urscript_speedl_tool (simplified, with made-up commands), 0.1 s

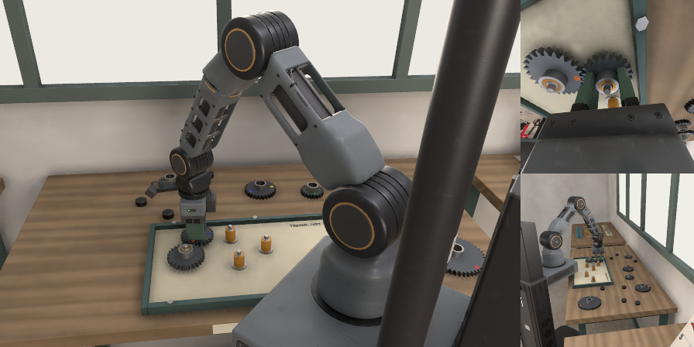R -135 668 872, 1 100 0, -1 0 100, 33. Base. Camera 710, 1 51 86, 100 -2 0

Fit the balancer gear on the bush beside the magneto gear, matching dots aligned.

speedl(in_tool([0.000, 0.000, 0.000, 0.00, 0.00, 0.00]), a=5)
rq_move(137)
set_base([0.000, 0.000, 0.00])
